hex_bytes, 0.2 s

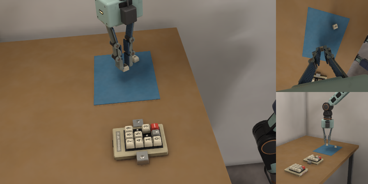R -60 517 734, 0 100 0, 83 0 56, 14. Base. Camera 590, -3 65 76, 100 4 0

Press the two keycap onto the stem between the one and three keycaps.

5666EC7B17F17F74A6E99800800800
